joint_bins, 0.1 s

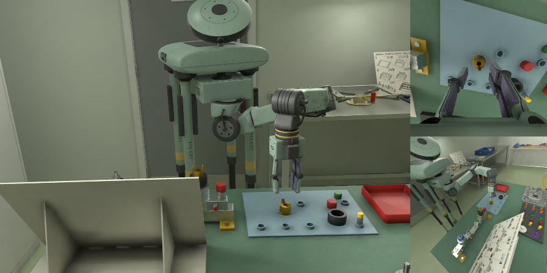R joints -57 107 74 104 69 100 134, 688 10 943, 0 0 -100, 9 100 0, 45. Torso joints 578. Base. Camera 1548 -450 1425, -92 24 -32, 27 96 -5

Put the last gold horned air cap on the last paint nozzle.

127 125 131 131 132 125 127 95 128 128 128 128
